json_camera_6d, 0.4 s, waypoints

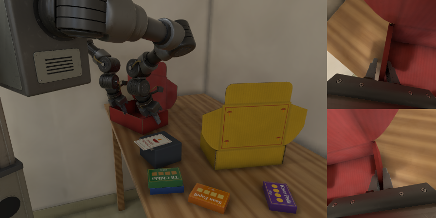R -31 55 1131, 35 69 63, 72 23 -65, 9. L -215 14 1296, 21 70 68, 70 38 -60, 24. Base. Camera 475, 0 -94 -34
{"right": {"position": [-0.031, 0.055, 1.131], "rotation": [0.599, -0.684, 0.417, 0.720, 0.232, -0.654], "gripper": 0.009}, "left": {"position": [-0.215, 0.014, 1.296], "rotation": [0.684, -0.604, 0.408, 0.699, 0.383, -0.604], "gripper": 0.024}, "base": [0.000, 0.000, 0.000]}

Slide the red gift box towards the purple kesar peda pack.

{"right": {"position": [-0.031, 0.055, 1.135], "rotation": [0.600, -0.679, 0.423, 0.722, 0.231, -0.653], "gripper": 0.000}, "left": {"position": [-0.209, 0.008, 1.294], "rotation": [0.636, -0.663, 0.396, 0.715, 0.312, -0.626], "gripper": 0.024}, "base": [0.000, 0.000, 0.000]}
